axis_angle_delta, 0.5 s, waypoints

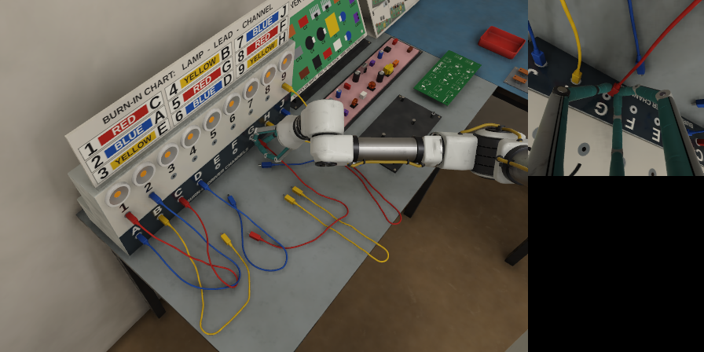R 689 -347 56, 62 -6 -79, 10 100 0, 7, tips 0 -14 198, 3 7 197, -5 6 198. Base. Camera 266 264 957, 32 -48 -82, -82 -57 1

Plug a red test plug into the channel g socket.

position: 1.2 -0.1 -0.2; rotation: 0.13 0.88 -0.46 2.3; gripper: 1.9; thumb: 0.0 2.3 -0.9; index: -1.9 -1.6 -1.1; middle: 2.3 -1.7 -1.3
base: 0.0 0.0 0.0
